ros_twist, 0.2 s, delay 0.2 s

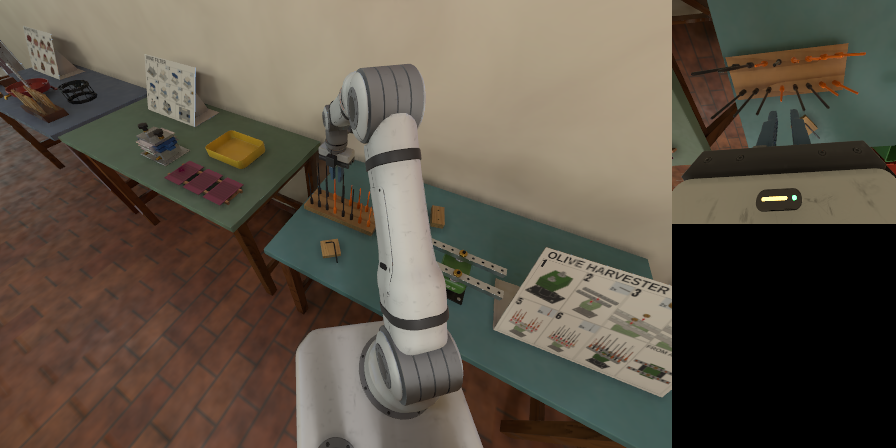R 669 58 223, 1 0 -100, -58 -81 0, 18. Base. Camera -1 141 808, 61 -7 -79, -12 -99 0

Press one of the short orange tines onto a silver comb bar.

twist: {linear: {x: 0.005, y: 0.009, z: -0.205}, angular: {x: 0.00, y: 0.00, z: 0.00}}
gripper: {position: 0.018}
cmd_vel: {linear: {x: 0.000, y: 0.000}, angular: {z: 0.00}}
